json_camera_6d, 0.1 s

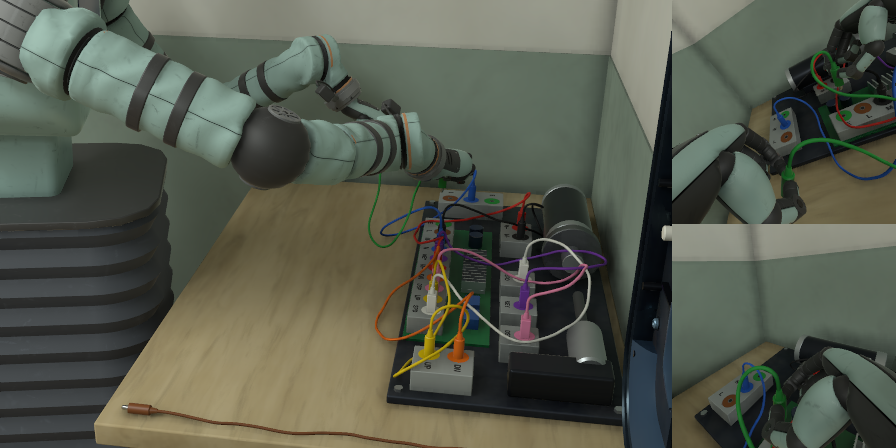R 168 -70 1475, -8 32 94, 99 -3 10, 3, tips 15 27 91, 15 47 92, 5 37 53. L 70 -98 1578, 4 99 17, -98 7 -18, 3, tips 15 -27 90, 15 -47 92, 6 -38 53. Base. Camera 1484, 1 -92 -40
{"right": {"position": [0.168, -0.070, 1.475], "rotation": [-0.061, -0.946, 0.317, 0.995, -0.030, 0.100], "gripper": 0.003, "thumb": [0.015, 0.027, 0.091], "index": [0.015, 0.047, 0.092], "middle": [0.005, 0.037, 0.053]}, "left": {"position": [0.070, -0.098, 1.578], "rotation": [0.185, 0.158, -0.970, -0.982, 0.065, -0.177], "gripper": 0.003, "thumb": [0.015, -0.027, 0.090], "index": [0.015, -0.047, 0.092], "middle": [0.006, -0.038, 0.053]}, "base": [0.000, 0.000, 0.000]}

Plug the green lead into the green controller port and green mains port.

{"right": {"position": [0.172, -0.039, 1.497], "rotation": [-0.066, -0.949, 0.309, 0.994, -0.036, 0.100], "gripper": 0.000, "thumb": [0.017, 0.046, 0.079], "index": [0.020, 0.030, 0.080], "middle": [0.005, 0.038, 0.053]}, "left": {"position": [0.069, -0.088, 1.582], "rotation": [0.185, 0.145, -0.972, -0.982, 0.063, -0.178], "gripper": 0.000, "thumb": [0.017, -0.043, 0.081], "index": [0.019, -0.031, 0.080], "middle": [0.006, -0.038, 0.053]}, "base": [0.000, 0.000, 0.000]}
